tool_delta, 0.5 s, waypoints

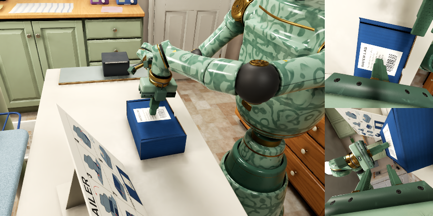R 19 463 827, 26 11 -96, 7 99 13, 44. L -3 517 727, -13 99 7, 96 11 27, 0. Base. Camera 606, 3 57 82, 100 -6 0

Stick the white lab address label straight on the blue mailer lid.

R501499499501500500500 L502519488500500500500 B500500500
